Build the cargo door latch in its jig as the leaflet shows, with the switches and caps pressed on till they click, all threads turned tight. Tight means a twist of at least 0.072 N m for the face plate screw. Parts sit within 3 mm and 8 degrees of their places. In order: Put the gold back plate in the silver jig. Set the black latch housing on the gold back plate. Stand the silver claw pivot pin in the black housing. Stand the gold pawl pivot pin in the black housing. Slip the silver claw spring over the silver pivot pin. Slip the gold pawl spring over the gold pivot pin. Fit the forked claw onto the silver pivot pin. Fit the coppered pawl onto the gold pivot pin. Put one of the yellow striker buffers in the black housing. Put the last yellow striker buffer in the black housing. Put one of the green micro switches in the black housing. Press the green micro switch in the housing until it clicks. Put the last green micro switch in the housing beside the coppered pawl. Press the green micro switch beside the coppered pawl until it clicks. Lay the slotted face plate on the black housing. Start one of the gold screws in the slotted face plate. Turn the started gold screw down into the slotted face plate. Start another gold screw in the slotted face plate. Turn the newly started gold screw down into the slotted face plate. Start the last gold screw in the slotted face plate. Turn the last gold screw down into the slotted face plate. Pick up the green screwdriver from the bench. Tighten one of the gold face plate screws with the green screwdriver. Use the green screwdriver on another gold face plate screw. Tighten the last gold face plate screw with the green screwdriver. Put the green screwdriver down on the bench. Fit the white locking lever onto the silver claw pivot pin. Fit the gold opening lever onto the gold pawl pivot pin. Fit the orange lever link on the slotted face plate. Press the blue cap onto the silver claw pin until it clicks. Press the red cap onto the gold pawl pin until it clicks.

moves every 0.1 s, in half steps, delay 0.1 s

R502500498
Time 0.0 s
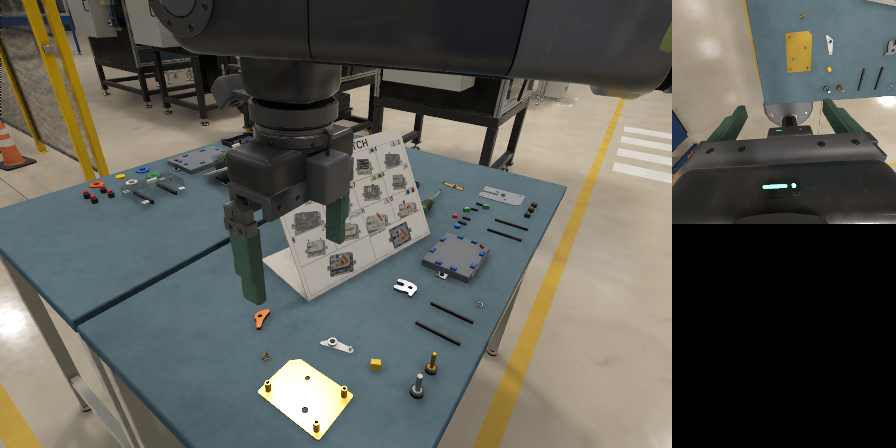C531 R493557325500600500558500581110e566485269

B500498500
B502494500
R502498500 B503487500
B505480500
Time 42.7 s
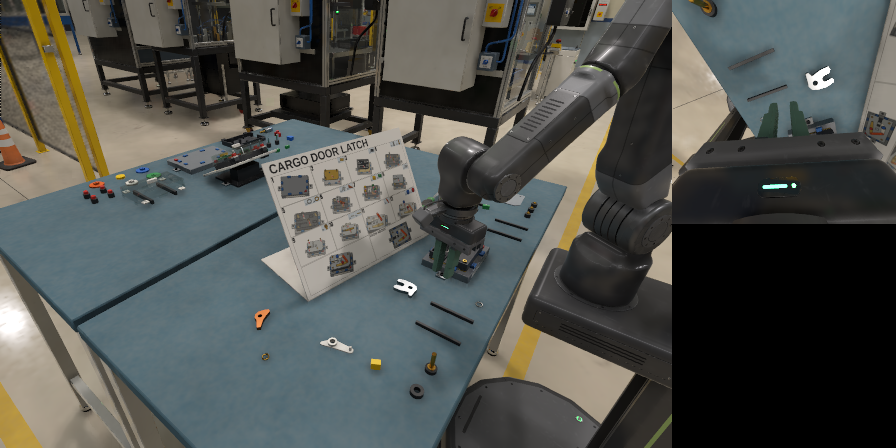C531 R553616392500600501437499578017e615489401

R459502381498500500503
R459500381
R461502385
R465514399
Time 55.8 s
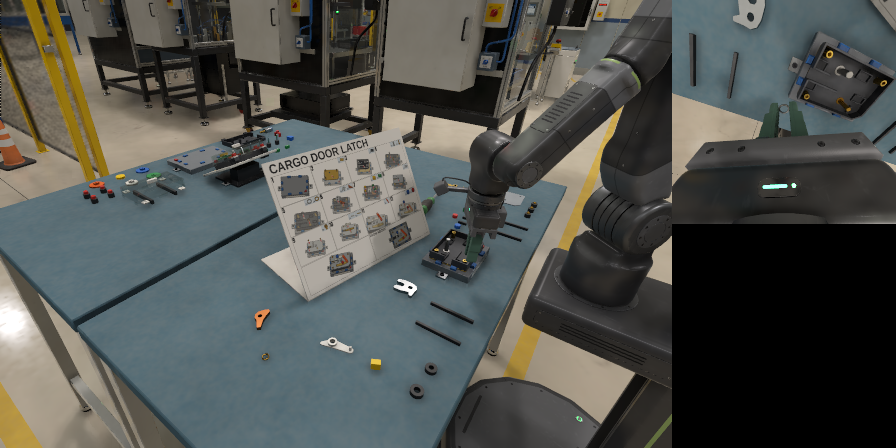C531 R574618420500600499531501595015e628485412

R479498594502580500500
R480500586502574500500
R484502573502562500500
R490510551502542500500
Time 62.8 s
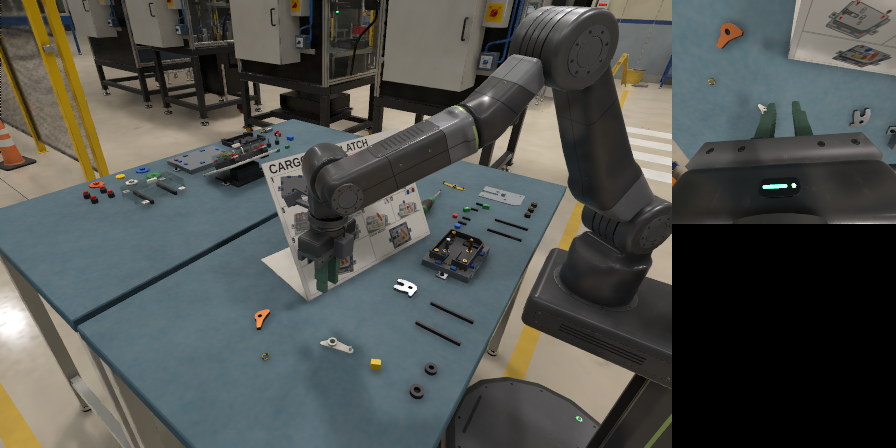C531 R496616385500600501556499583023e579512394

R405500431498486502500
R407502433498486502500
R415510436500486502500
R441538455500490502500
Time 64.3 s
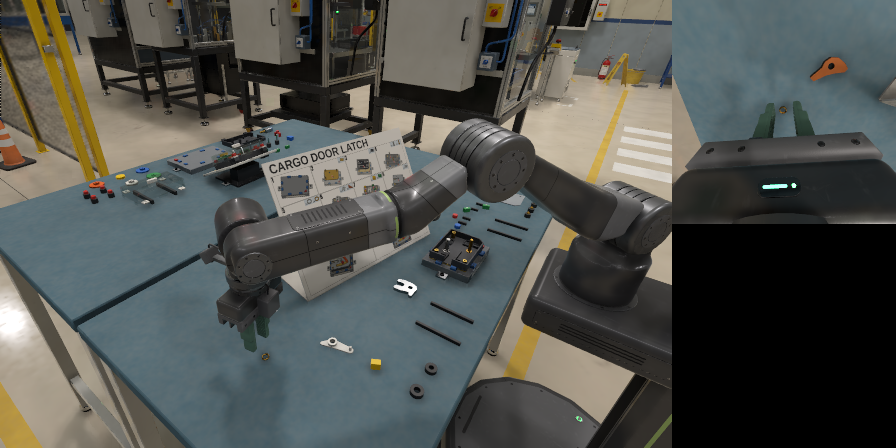C531 R468630365500600500544500590026e557548381

R504496500
hold
hold
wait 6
R515512492
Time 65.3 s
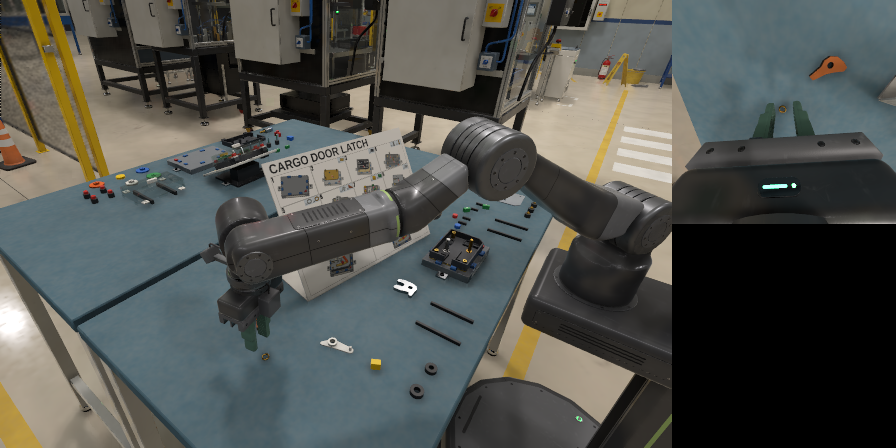C531 R468630365500600500544500590026e557548381

R524526485
R520532486
R511528493
R504518498
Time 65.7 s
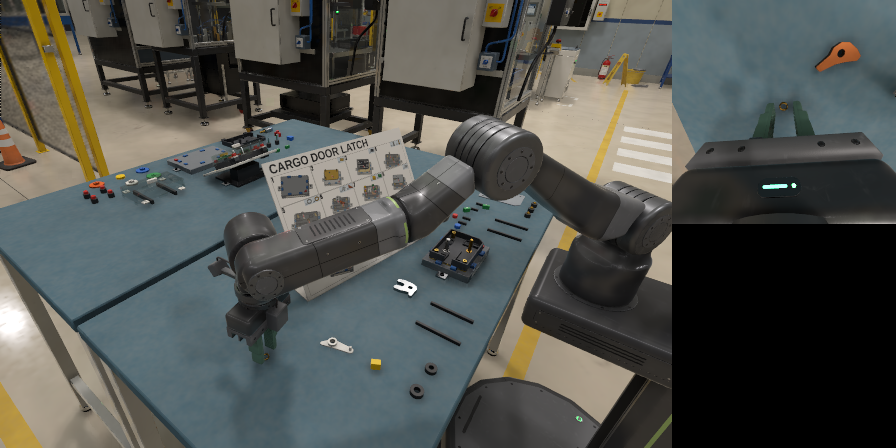C531 R472636362500600500544500590026e558547379

hold
hold
R502498502500500500474
hold
hold
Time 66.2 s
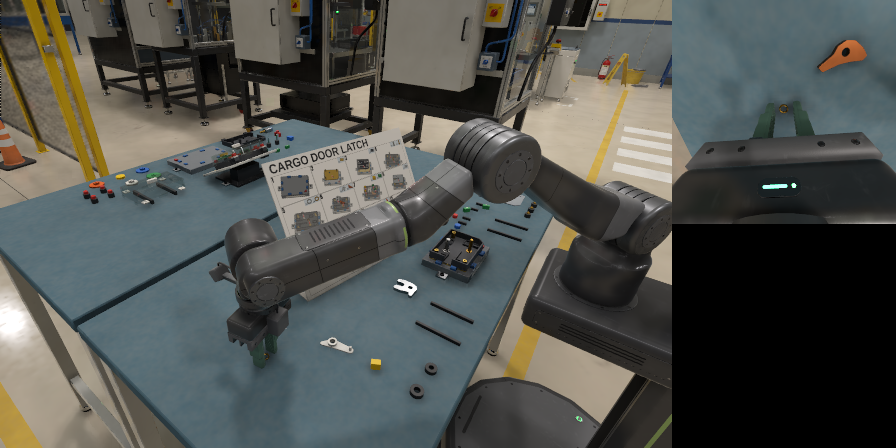C531 R472638362500600500544500590022e558548379

hold
R504498500
hold
hold
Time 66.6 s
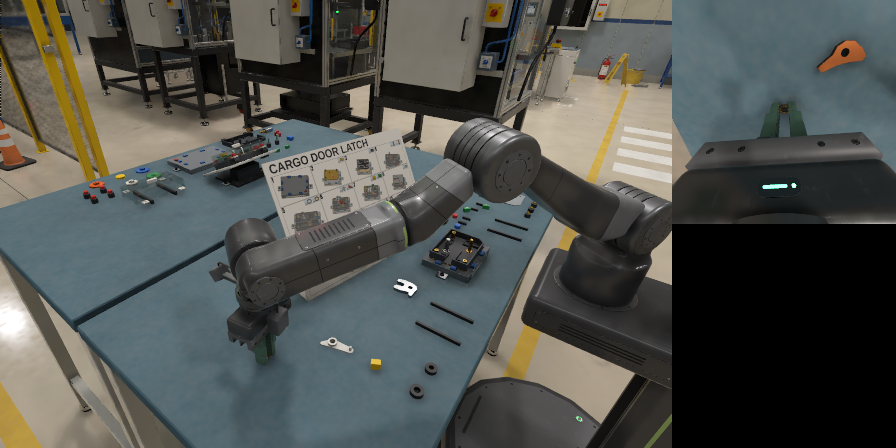C531 R472638362500600500544500590013e558548379

hold
R502470500
R504440500
R513418508500502500500
R526414517500504500500
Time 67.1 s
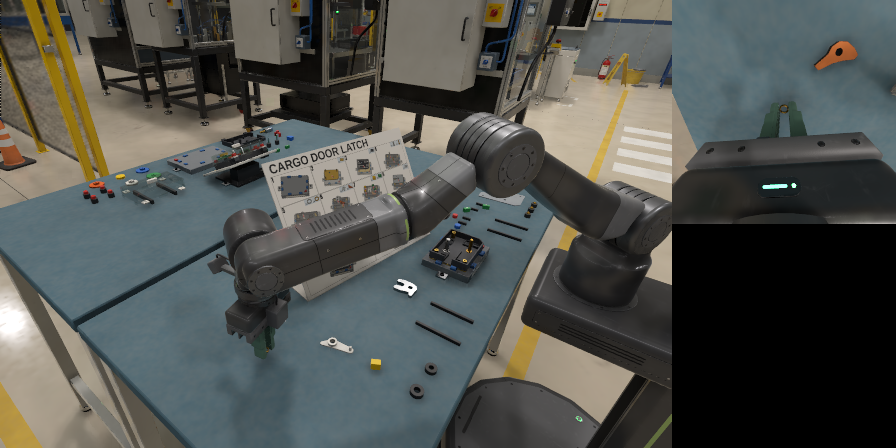C531 R472631362500600500544500590013e559545379

R556438539500508500500
R584470558500510500500
R599486570500512500500
R602492572502514500500
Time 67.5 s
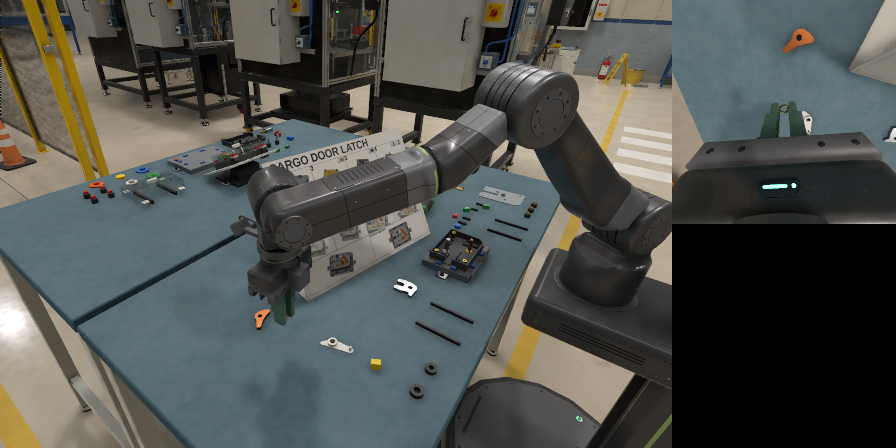C531 R483619370500600500549501587013e568526385

R602496572502514498500
R603498570500514498500
R603498570500512500500
R602498572500512500500
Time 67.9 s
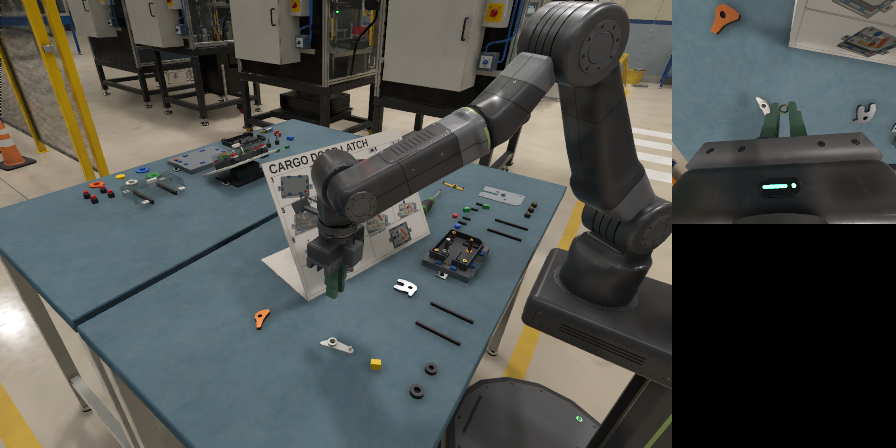C531 R505618386500600500558500582013e583509394

R602496572500514498500
R602496572500514498500
R601498570502514498500
R601498572502514498500
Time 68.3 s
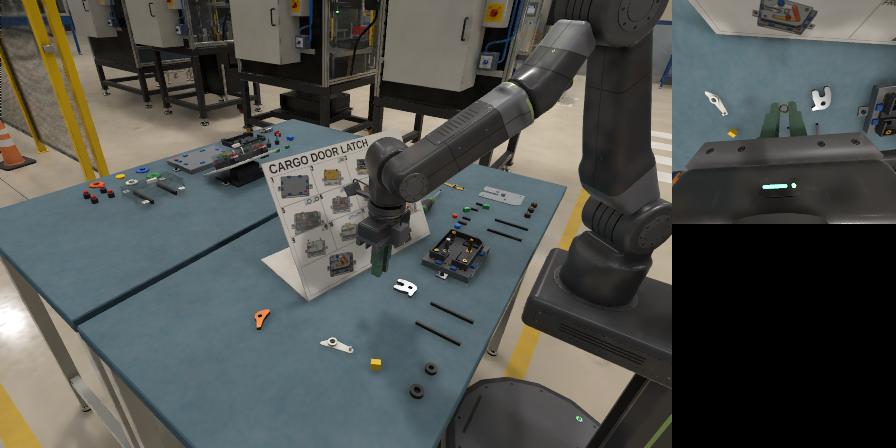C531 R527618402500600499566501575013e597498403

R601498572500514500500
R602498572500512500500
R602496572500512498500
R601496572500514498500
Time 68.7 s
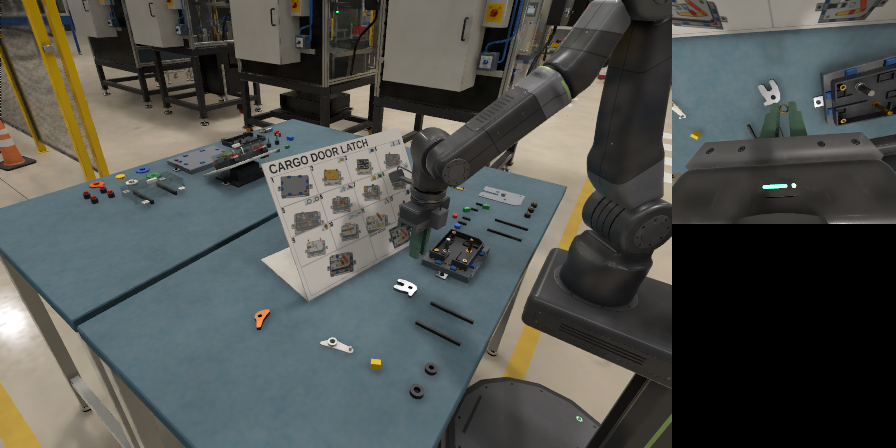C531 R552618420500600500574501568013e614489412

R601498572502514500500
R599498570502512500500
R589498563502512498500
R574500553502510498500
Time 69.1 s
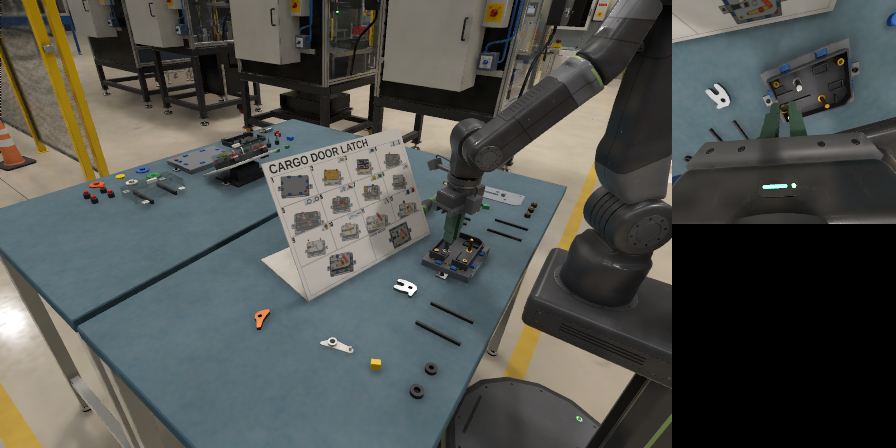C531 R574617435499600499580501560013e628485417

R550508538500506498500
R528516521500504498500
R509512509
R502504502
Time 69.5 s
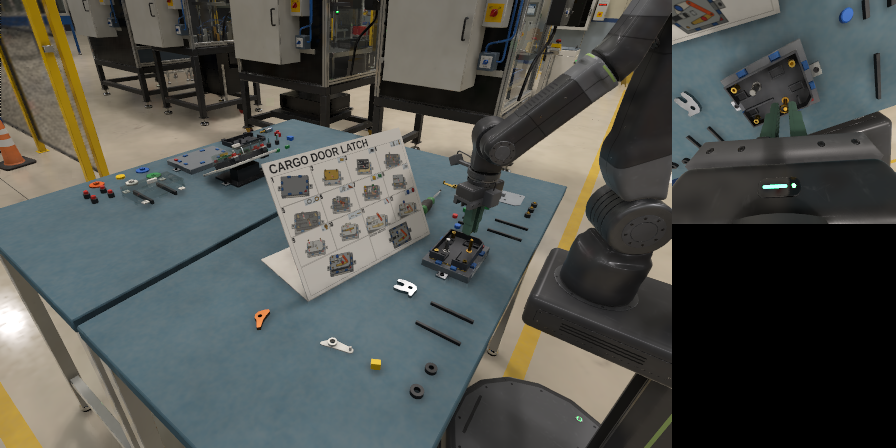C531 R583620442500600500583500556013e630485419

hold
hold
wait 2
R498502500
hold
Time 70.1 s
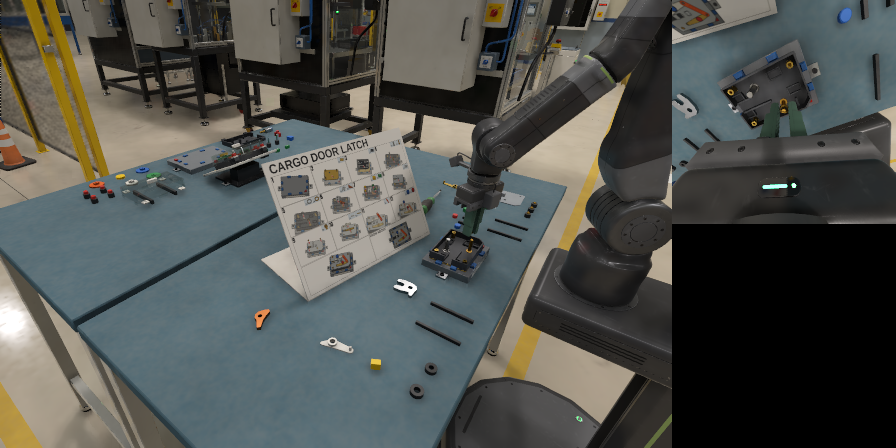C531 R583620442500600500583500556013e629485419

hold
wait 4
R502500498
R505502494
R505504493
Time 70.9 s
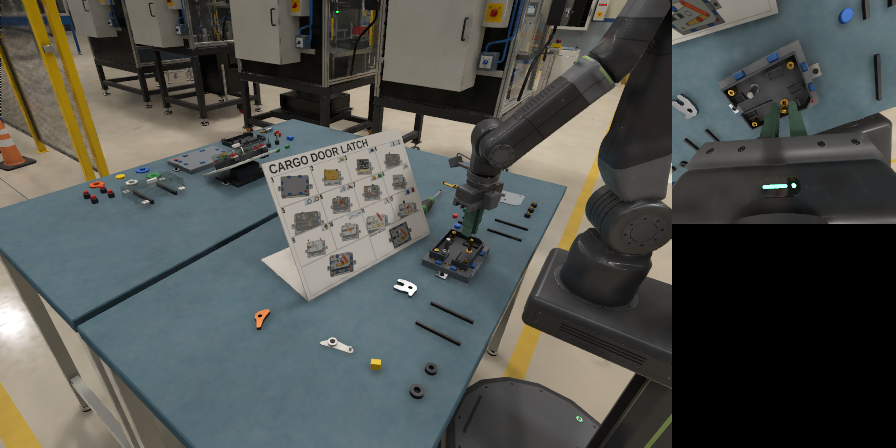C531 R583620442500600500583500556013e629485419

R505506493
R505506493
R507504493
R507506495
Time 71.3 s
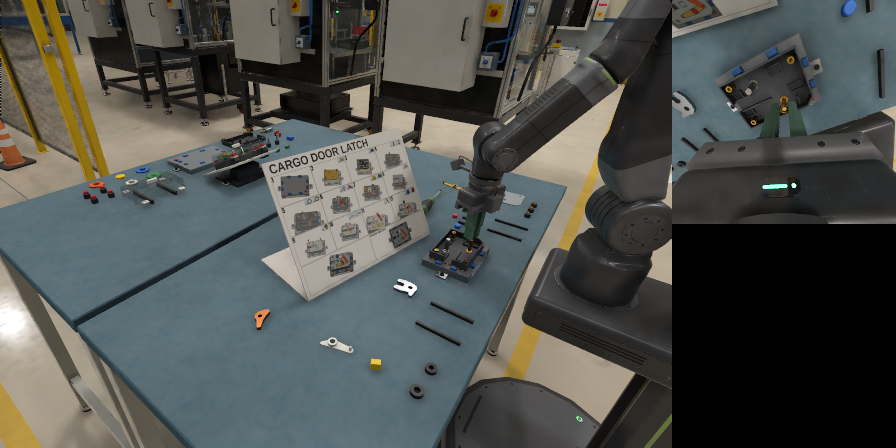C531 R584621440500600500583500556013e629485418

R502508498
R500510500
R500510500
R500510500
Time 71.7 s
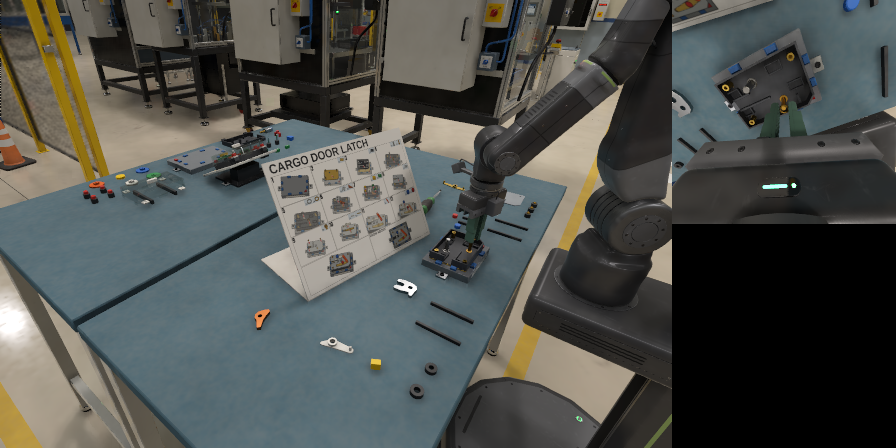C531 R584623440500600500583500556013e626485419

R500510500
R500510500
R502510500
R502510500
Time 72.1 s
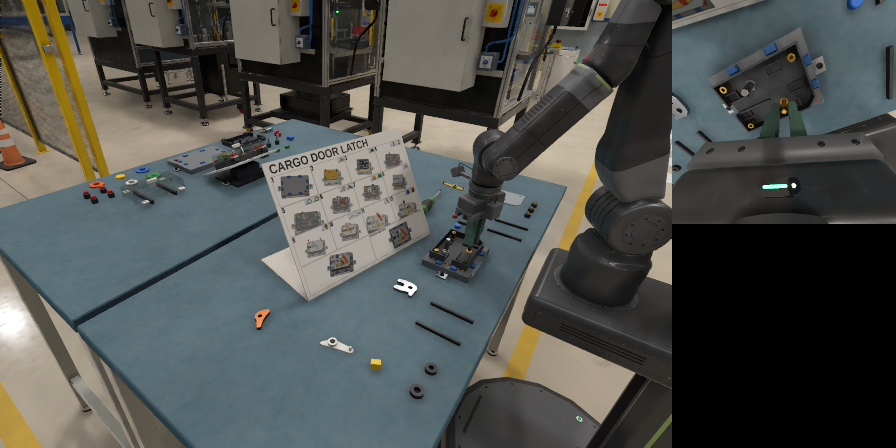C531 R584625440500600500583500556013e624486419

R502510500
R502510500
R500510500
R500510500
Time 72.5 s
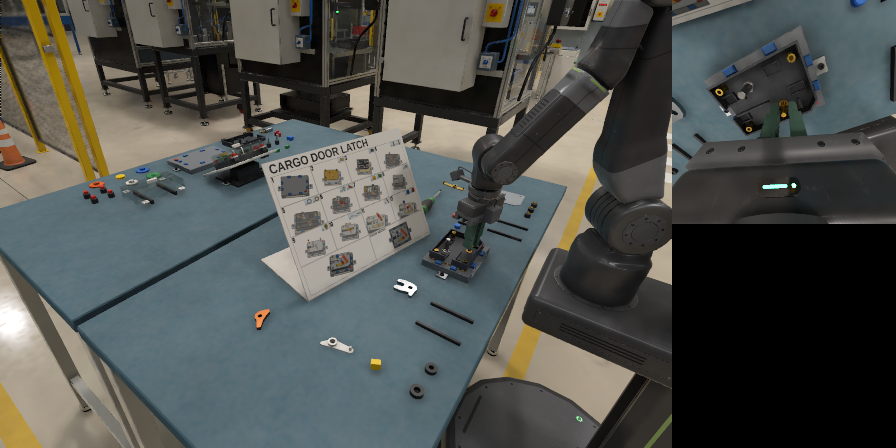C531 R584628440500600500583500556013e621487419

R500510500
R502508500
R502508500
R500508500
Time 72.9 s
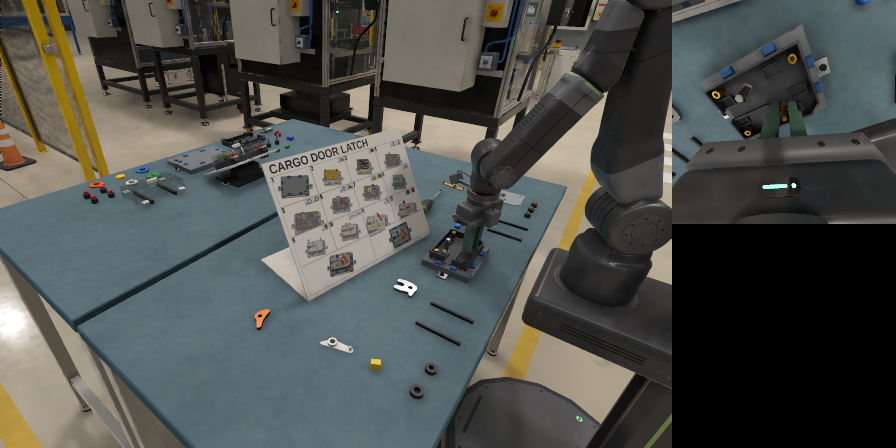C531 R584630440500600500583500556013e618488420

R500504500
hold
hold
R500502500500500500510
R500502500500500500504
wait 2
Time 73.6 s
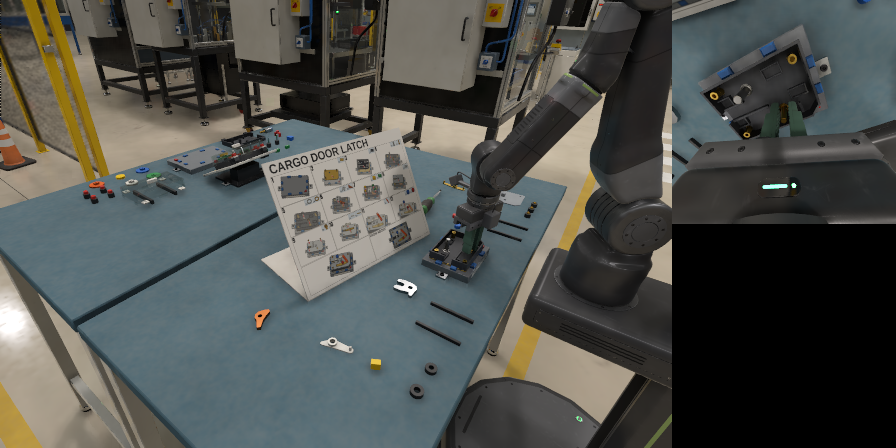C531 R584631440500600500583500556013e617488420

hold
hold
R502498500
hold
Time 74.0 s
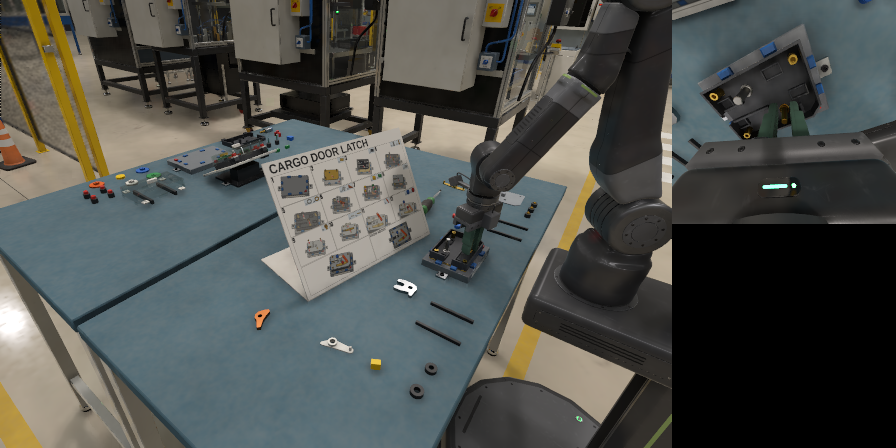C531 R584631440500600500583500556017e616488420

hold
hold
R500474500
R498448500500500502503
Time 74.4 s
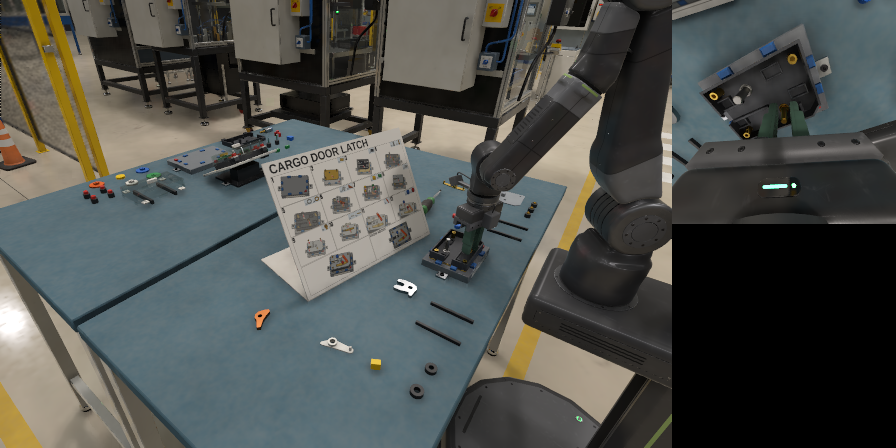C531 R584629440501600500583500556017e619487419

R489434493500494502500
R472434483500486500510
R439458467500474498500
R411486454500464498508
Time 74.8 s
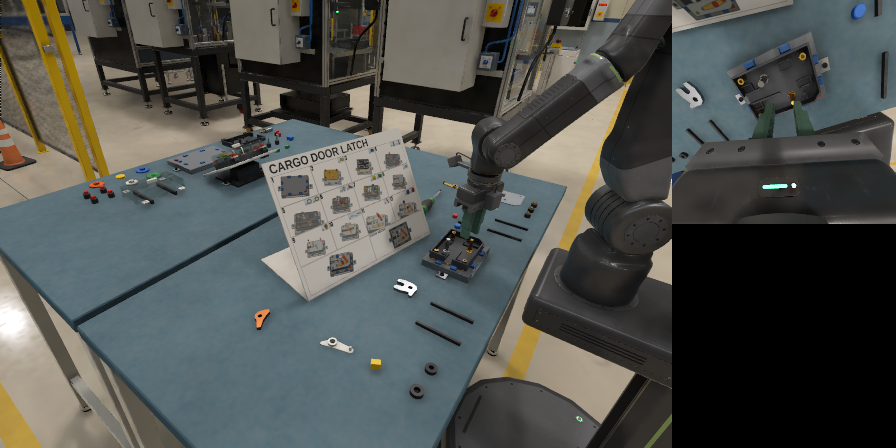C531 R577616436500600500576500565027e630484417

R397500446500458500500
R397502446500456502508
R399502446498456500500
R399502446498458500507
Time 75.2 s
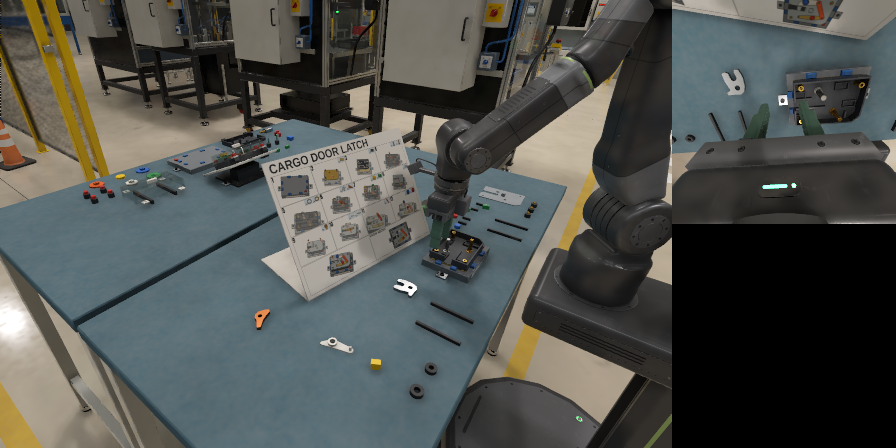C531 R555616424500600500551499586043e615489413

R401506446500460502500
R411514452500462502500
R439538467498472502500
R470560484498486500500
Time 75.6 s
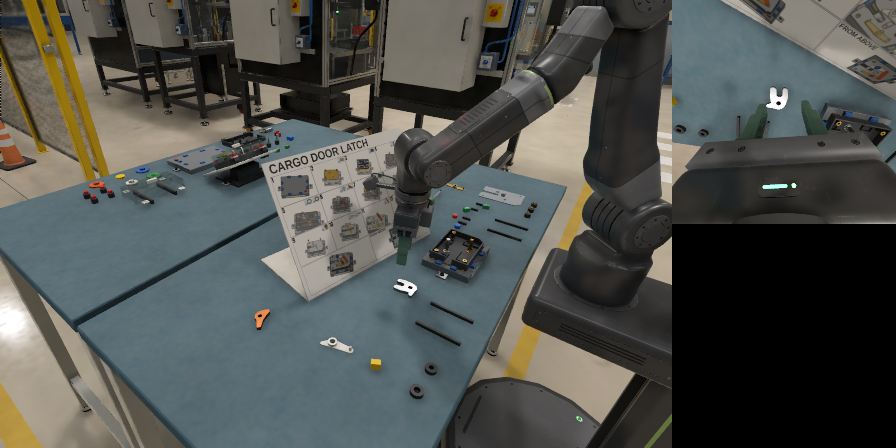C531 R536621413500600500527500596050e600495407

R491556495
R500538500500500502503
R504518502
hold
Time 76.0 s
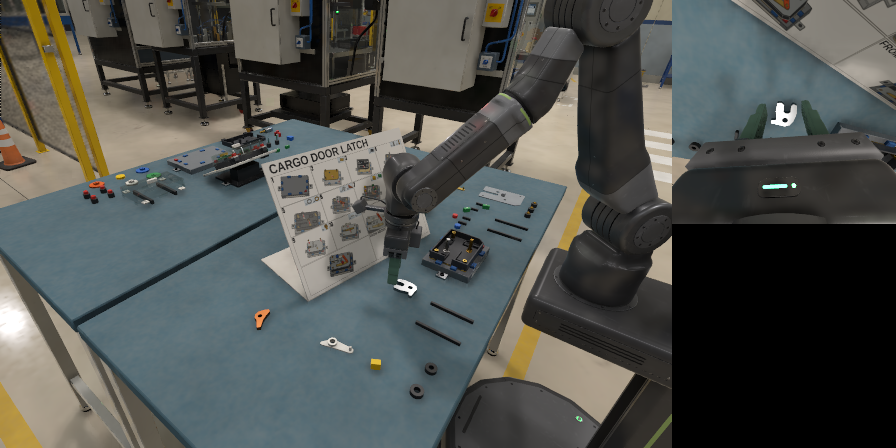C531 R534630413500600500525500597050e593500406

hold
R502498500500500500503
hold
hold
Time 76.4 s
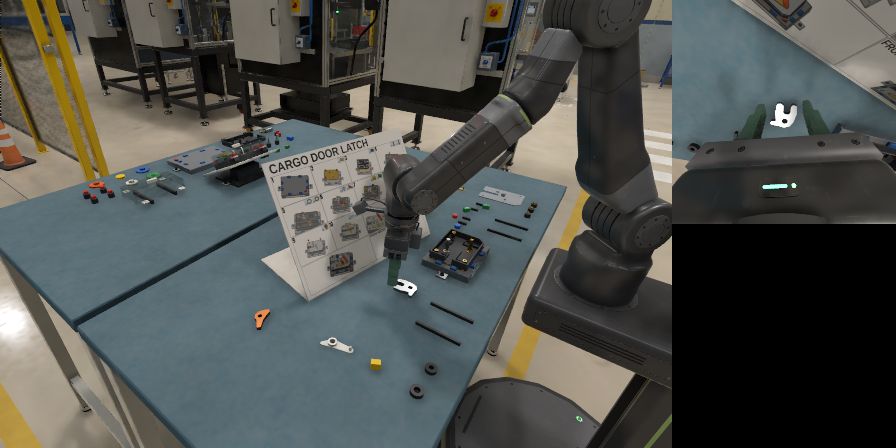C531 R534630413500600500525500597053e593500406

hold
hold
R504498500
R506496501
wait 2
R502500502
hold
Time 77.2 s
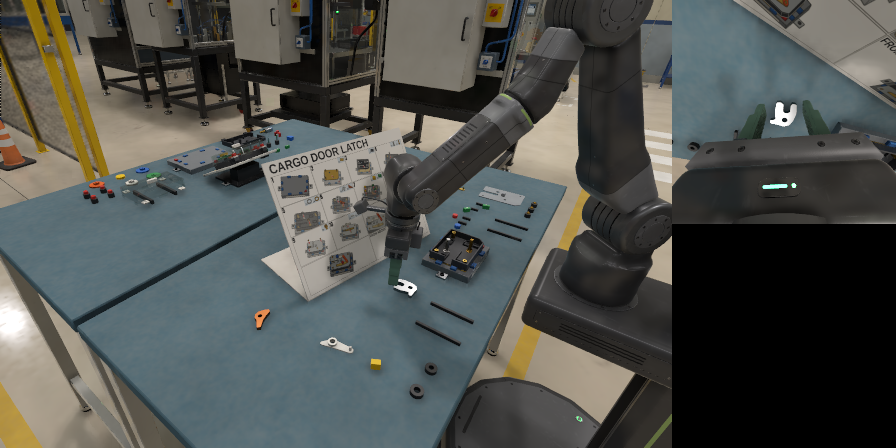C531 R535630413500600500525500597053e593499406

hold
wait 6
R521512496500504500500
R535526494500510500500
R529532495500508502500
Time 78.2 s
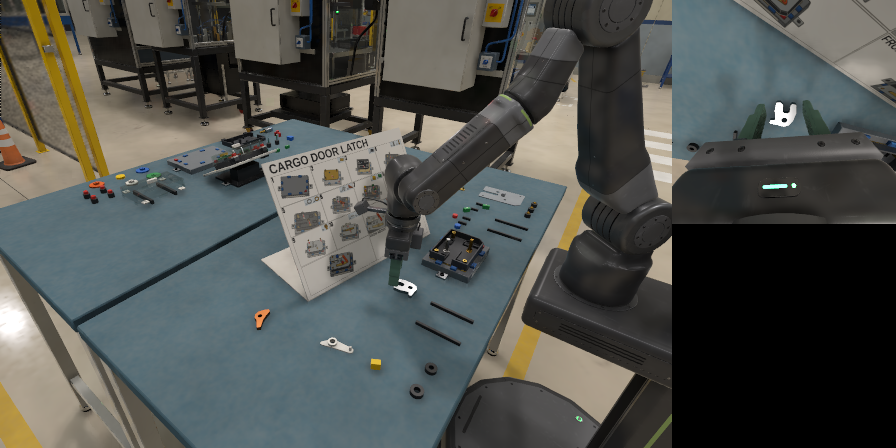C531 R536631412500600500526500597053e593499406

R516532498500504502500
R506518501500502500500
R502504500
hold
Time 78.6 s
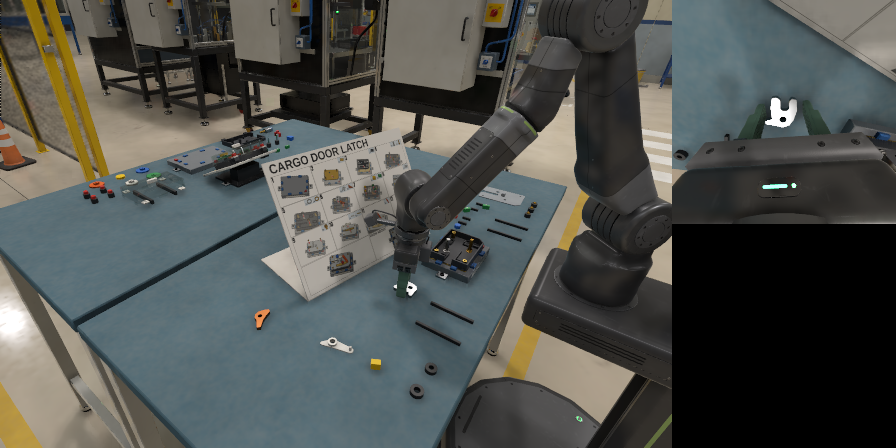C531 R540637412500600500530500595053e590501405

R504500502500500500460
R504500502500500500460
R502498500500500500460
hold
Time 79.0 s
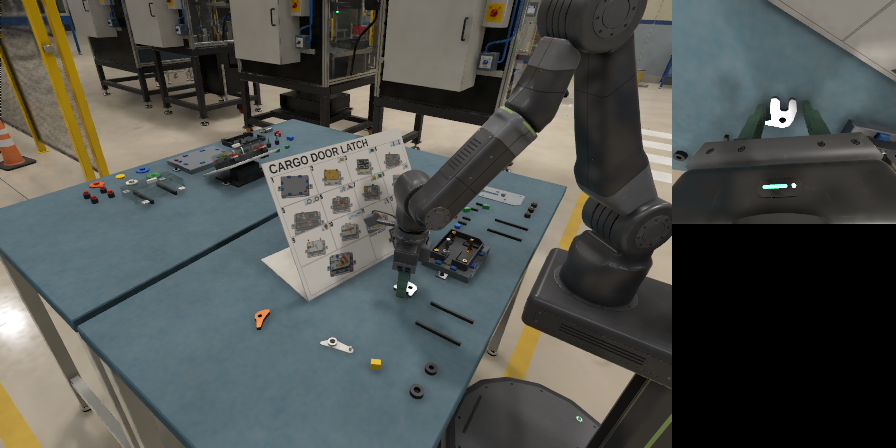C531 R540637412500600500530500595045e590501405

R502498500500500500460
R502498502500500500490
R502498502500500500490
R502498500500500500490
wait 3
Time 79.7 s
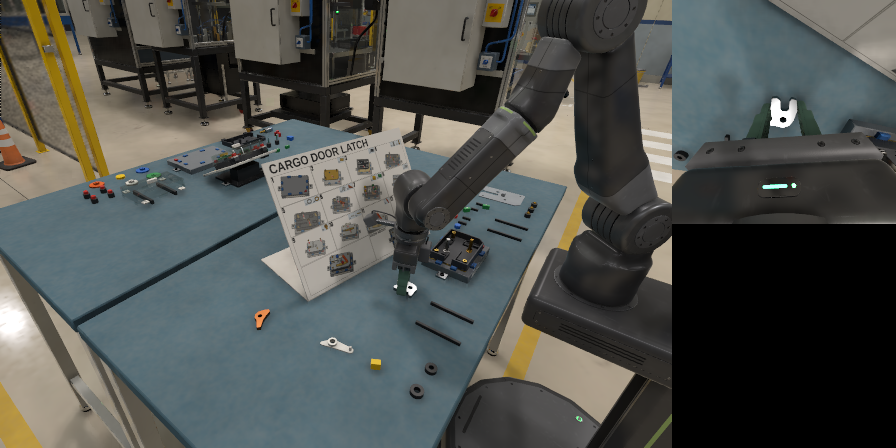C531 R540637412500600500530500595037e590501404

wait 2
R502472502
R504444502500498502500
R509424505500486502500
R517420510500470500500
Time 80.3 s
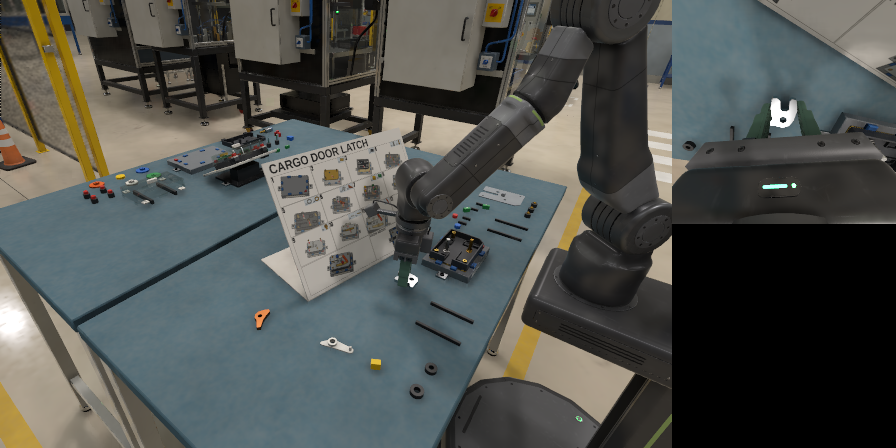C531 R540629412500600500528500596037e595498405

R524440515500446498500
R532466520500428498500
R536484522500422500500
R535492524500420500500
